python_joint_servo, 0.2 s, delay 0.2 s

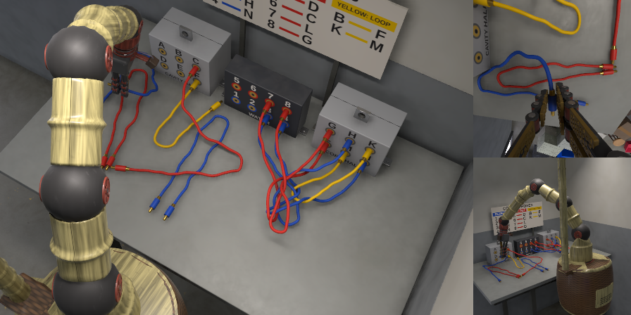R joints -29 30 18 86 15 45 -87, 578 356 149, -5 18 -98, -96 -26 1, 15. Torso joints 261. Base. Camera -112 -385 1450, 44 23 -87, 50 -86 2
arm.servo_j([-0.498, 0.530, 0.313, 1.495, 0.260, 0.778, -1.521])
arm.gripper.move(0.015)
torso.move(0.261)
base.move(0.000, 0.000, 0.000)

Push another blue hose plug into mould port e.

arm.servo_j([-0.464, 0.519, 0.313, 1.516, 0.192, 0.668, -0.850])
arm.gripper.move(0.000)
